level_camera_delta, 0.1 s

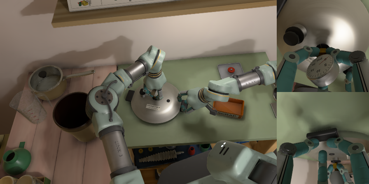R 108 922 574, -45 83 34, -85 -28 -45, 19, tips 0 -17 146, 15 8 146, -15 9 147. L -13 894 610, 0 100 0, 56 0 83, 14, tips 0 15 145, 12 -8 146, -14 -8 146. Base. Camera 962, -8 82 57, 99 10 0

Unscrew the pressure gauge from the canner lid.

R501504500499500500504t500494503i500500500m500500500 L501499500500419499512t500473481i465520468m535522468 B500500500
